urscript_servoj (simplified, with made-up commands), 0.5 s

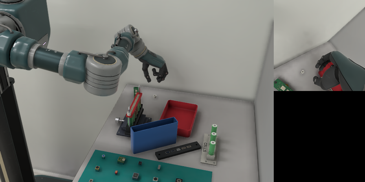R joints 80 5 -95 99 42 -77 80, 485 201 910, 2 2 -100, 93 36 2, 23, tips 15 28 124, 24 66 126, 6 66 125, -10 42 64, -22 39 58. Torso joints 685. Base. Camera 655 -917 1568, -18 83 -54, 98 21 0
servoj([1.4033, 0.0810, -1.6498, 1.7291, 0.7341, -1.3429, 1.3964])
rq_move(193)
set_thumb([0.015, 0.028, 0.124])
set_index([0.024, 0.066, 0.126])
set_middle([0.006, 0.066, 0.125])
set_ring([-0.010, 0.042, 0.064])
set_little([-0.022, 0.039, 0.058])
set_torso([0.685])
set_base([0.000, 0.000, 0.0000])

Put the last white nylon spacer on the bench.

servoj([1.4987, 0.3296, -1.5547, 2.0385, 0.8432, -1.5435, 1.4965])
set_thumb([0.015, 0.027, 0.124])
set_middle([0.006, 0.065, 0.125])
set_ring([-0.010, 0.041, 0.065])
set_little([-0.021, 0.039, 0.060])
set_torso([0.684])
set_base([0.000, 0.000, -0.0001])
